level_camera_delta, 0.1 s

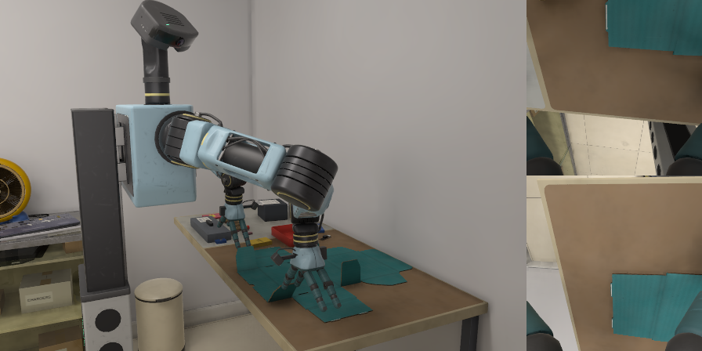R 107 477 979, 5 99 -11, -41 13 90, 112, tips 19 -95 112, 19 93 114, -19 93 114, -19 -94 113. L -109 476 1452, -5 99 11, 41 12 -90, 112, tips 19 97 110, 19 -95 113, -19 -95 113, -19 97 110. Base. Camera 541, 0 17 98, 100 1 0

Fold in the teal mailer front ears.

R487494528494500497500t500500501i500513482m500513483r500500499 L513494475506500504500t499505493i500500500m500500500r500507492 B500500500
